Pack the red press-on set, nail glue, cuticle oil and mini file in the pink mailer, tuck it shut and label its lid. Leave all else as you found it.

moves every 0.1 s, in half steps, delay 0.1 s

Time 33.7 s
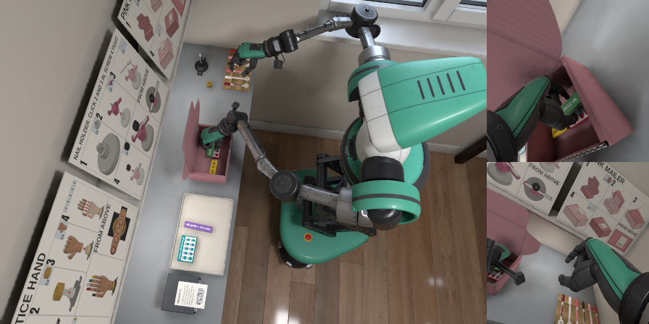C567 R503765451463592490408465519017t515524624i515569626m506543575r490540566l478539560e618743492 L475824400496595469599500485021t515478624i515427625m506457573r490460565l478460558e542764336

hold
L500494500l501501501
L502472500e488480491
L502444498500502500500e479466483
L500412494500504500500e478464471
L501398482500510498500e477470455
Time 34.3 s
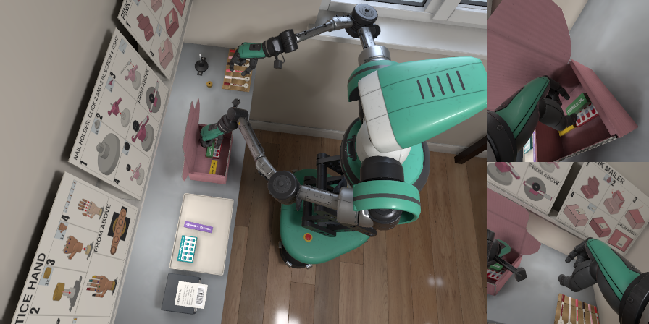C567 R503765451463592490408465519017t515524624i515569626m506543575r490540566l478539560e618743492 L476816399495595469599500484021t515478624i515427625m506457574r490460566l479461560e540760334

L501418446500528500500
L499452408500546500500
L501480384500558500500
L503492378500562500500e514500329
L503500378500562500500e533492338
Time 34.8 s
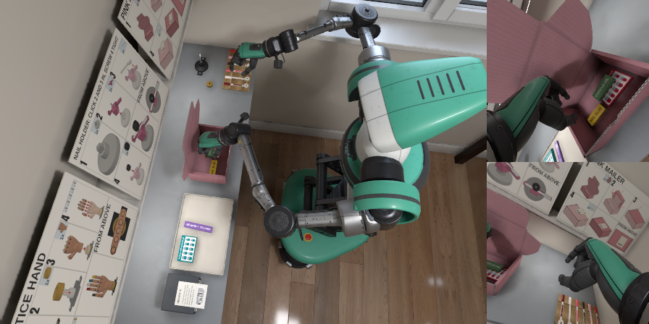C567 R503765451463592490408465519017t515524624i515569626m506543575r490540566l478539560e618743492 L475801380484595472587500451021t515478624i515427625m506457574r490460566l479461560e534757306

L503500380500562500500e549488350
L503500380500562500500e558484367
L501504380502564500500e563480383
L491510381502564500500
L483516383502562500500
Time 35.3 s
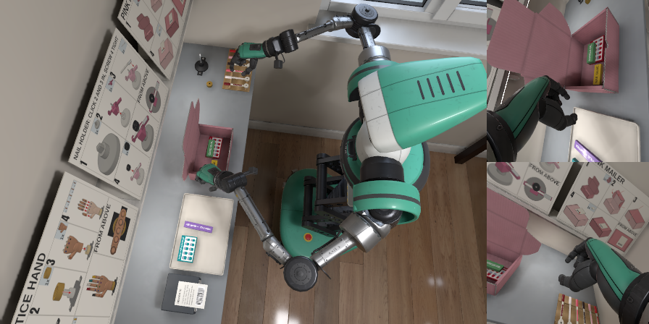C567 R503765451463592490408465519017t515524624i515569626m506543575r490540566l478539560e618743492 L475802350471594484547500412021t515478624i515427625m506457574r490460566l479461560e546754269

L474524386500560500500
L468528392502558502500
L467546402502558502500
L471562416502556502500
L483568449500544502500
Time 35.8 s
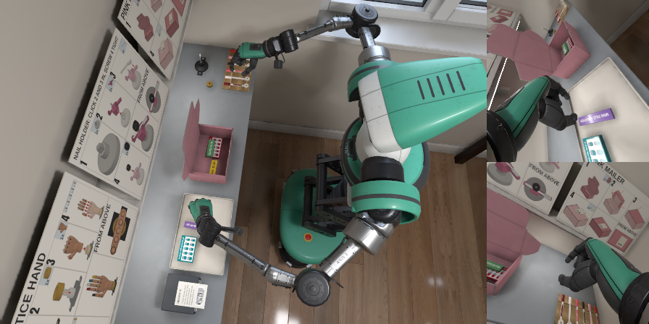C567 R503764451463592490408465519017t515524624i515569626m506543575r490540566l478539560e618743492 L468811323467594502495500400021t515478624i515427625m506457574r490460566l479461560e553755260

L493560478500528502500
L500536494
L502512500498504500500
L500500500
hold
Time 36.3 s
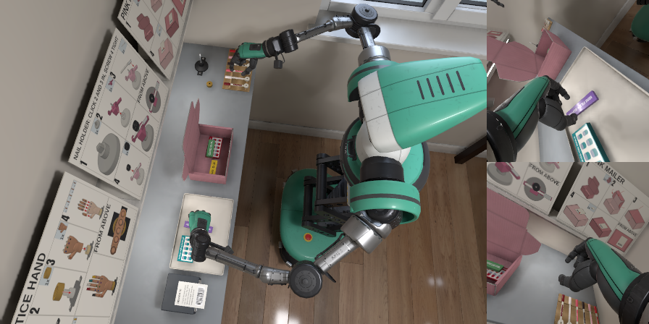C567 R503764451463592490408465519017t515524624i515569626m506543575r490540566l478539560e618743492 L466821319467594508477500403021t515478624i515427625m506457574r490460566l479461560e551760265

hold
hold
L500504500
L502508500
L502510500
L500508498
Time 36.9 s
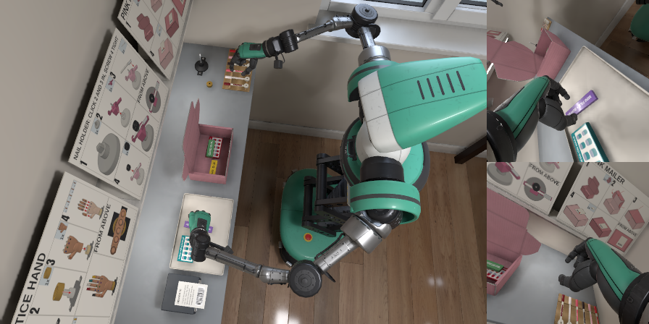C567 R503765451463592490408465519017t515524624i515569626m506543575r490540566l478539560e618743492 L466822318467594508477500403021t515478624i515427625m506457574r490460566l479461560e550761266

L500508498
L500510498
L500510500
L500510500
L500508500
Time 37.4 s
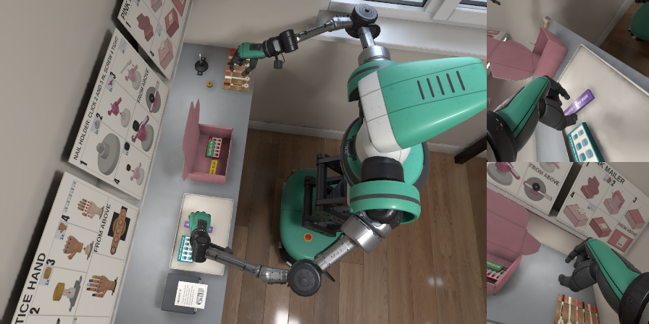C567 R503765451463592490408465519017t515524624i515569626m506543575r490540566l478539560e618743492 L466824318467594508477500403021t515478624i515427625m506457574r490460566l479461560e550762267

L502508500e500496500
L502508500
L500508498
L500510500
L500510500
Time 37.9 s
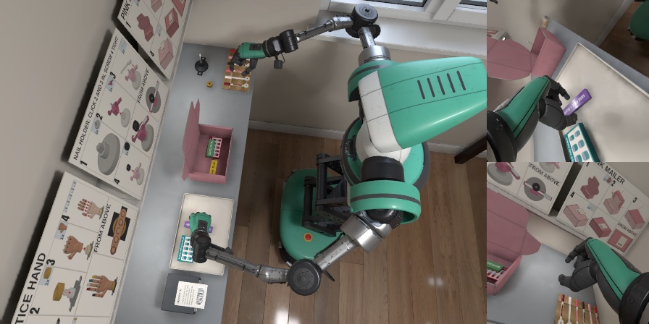C567 R503765451463592490408465519017t515524624i515569626m506543575r490540566l478539560e618743492 L466827318467594508477500403021t515478624i515427625m506457574r490460566l479461560e550762267

L500510500
L500500500
Lt501501500i500501500
hold
hold
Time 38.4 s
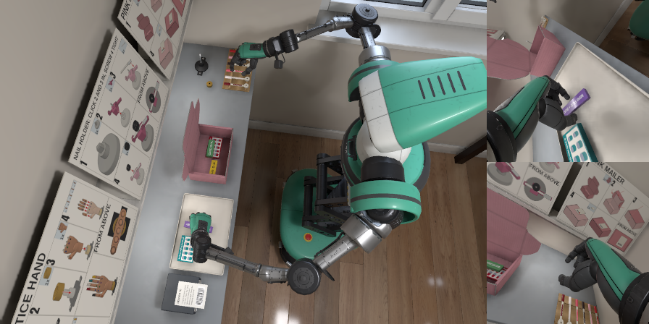C567 R503765451463592490408465519017t515524624i515569626m506543575r490540566l478539560e618743492 L466827318467594508477500403021t514478624i515427625m506457574r490460566l479461560e550762267

hold
hold
Lt500498501i500503500
Lt500493500i500509500
Lt500499500i500502500
Lt501493499i501507499m500500499r500500498l500499498
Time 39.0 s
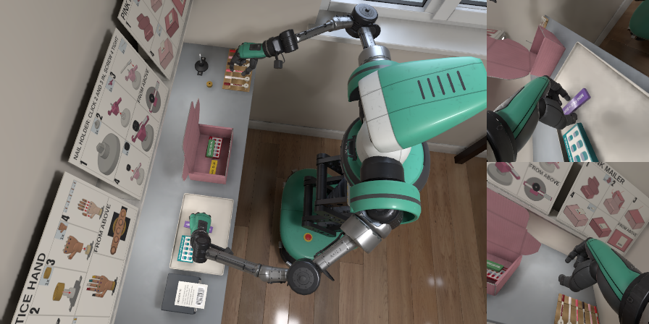C567 R503764451463592490408465519017t515524624i515569626m506543575r490540566l478539560e618743492 L466827318467594508477500403015t514475624i515433626m506457574r490460566l479461560e550762267

Lt501493499i501506499m500500497r500500497l500500497
Lt501495499i500505499
L502498500m500500497r500500497l500500497
L502490500t500497499i500503499m500500498
L500476500t500497500m500499498r500499498
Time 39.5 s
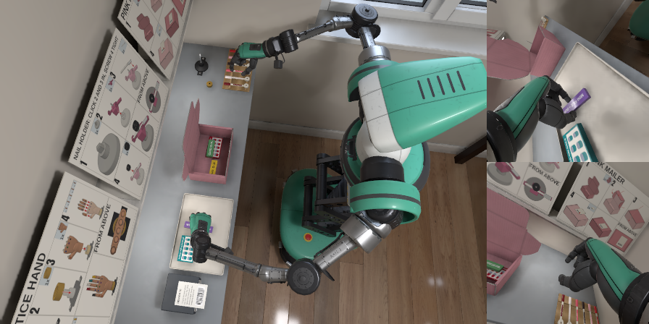C567 R503765451463592490408465519017t515524624i515569626m506543575r490540566l478539560e618743492 L466827318467594508477500403010t515472624i515436625m506457570r490460562l479461556e550762267

L498452500l500499499
L500436500
L500442498
L500462500
L500482500
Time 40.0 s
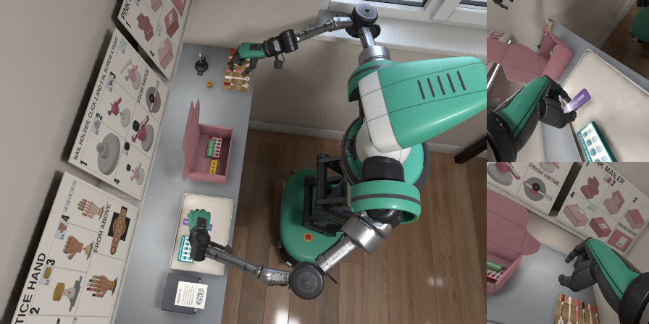C567 R503764451463592490408465519017t515524624i515569626m506543575r490540566l478539560e618743492 L466815318467594507477500403011t515472624i515436625m506456569r490459561l478460555e551758264

L500492500
hold
hold
L503490522500484500500
L507480546500466500500
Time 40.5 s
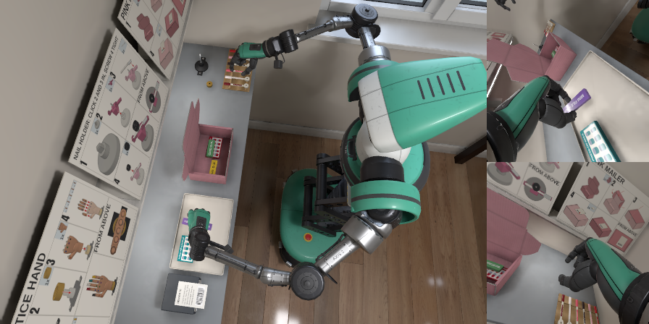C567 R503765451463592490408465519017t515524624i515569626m506543575r490540566l478539560e618743492 L466813318467594507478500402011t515472624i515436625m506456569r490459561l478460555e551758264

L510470567500450500500e509478480
L512464579500442500500
L513460587500438500500
L515464589500438498500t500496499
L515470591502438498500t500495499i501503500m500500499r500499499
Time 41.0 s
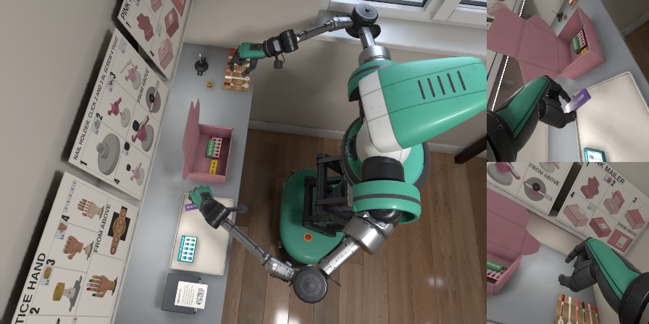C567 R503764451463592490408465519017t515524624i515569626m506543575r490540566l478539560e618743492 L469805337468594490526499403011t515472624i515436625m506456569r490459561l478460555e551753261

L515478591500436500500t500494499i501504500
L515486591500436500500i501505499m500500498r500499498l500500499
L517494591500436500500t500493498i500508498m500500498
L517498591500434500500m500500498r500500498l500499498
L517500591498434500500m500500498
